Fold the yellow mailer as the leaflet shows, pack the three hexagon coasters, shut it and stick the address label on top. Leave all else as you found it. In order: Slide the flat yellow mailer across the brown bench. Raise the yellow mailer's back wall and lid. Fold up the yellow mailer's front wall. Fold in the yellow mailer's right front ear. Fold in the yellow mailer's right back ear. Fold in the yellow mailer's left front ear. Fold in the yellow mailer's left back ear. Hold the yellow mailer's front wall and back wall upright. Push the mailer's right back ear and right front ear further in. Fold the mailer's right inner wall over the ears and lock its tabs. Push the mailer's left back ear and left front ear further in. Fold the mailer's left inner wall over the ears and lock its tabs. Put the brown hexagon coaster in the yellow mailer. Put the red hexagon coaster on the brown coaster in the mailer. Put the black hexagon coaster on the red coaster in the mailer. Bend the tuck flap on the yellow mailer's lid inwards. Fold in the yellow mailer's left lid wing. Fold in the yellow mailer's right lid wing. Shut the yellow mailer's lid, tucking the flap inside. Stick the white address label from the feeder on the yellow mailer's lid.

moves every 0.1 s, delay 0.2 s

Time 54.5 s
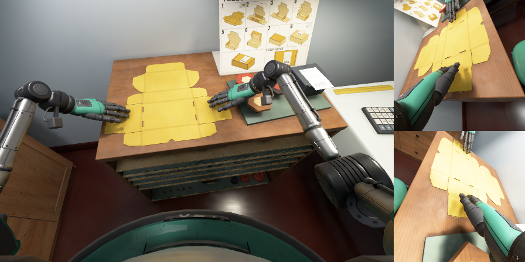C557 R539632356510599498404510527033t555604574i527644595m504658596r483646596l460621588e578586273 L412633335489599493418487444029t556396575i526359601m504346601r482355598l461380589e400586246 E500554

Rm501493508r499499502 L500509501i500498498m501502503
Ri500499501m501492509 Li500498497
Ri500499501m501492509 Li500498497m500504505
Rm501490511r500497504 L501506501i500498497
Rr500496504 Lm500505505
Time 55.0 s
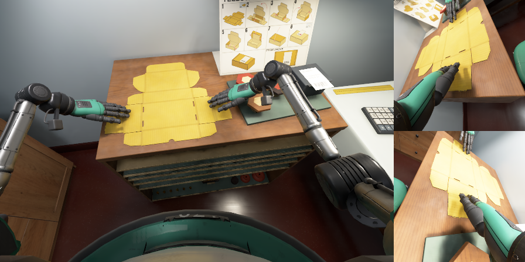C557 R539632356510600499404510528032t555604574i527644596m504657597r482645597l460621588e578587273 L412634335490599494418489444031t556396575i527358599m505344599r482355598l461380589e400587246 E500554

R499506495m501490511r500499500 L501507496i500497496m500505506
R499505489m501490511r500497502 L501509491
R500505483r501500499 L500509485i500497495m500506507
R500505479m505489511 L500507480i502498496m502508509
R499506476m505489512r501502498 L499506475i502498495m503509510
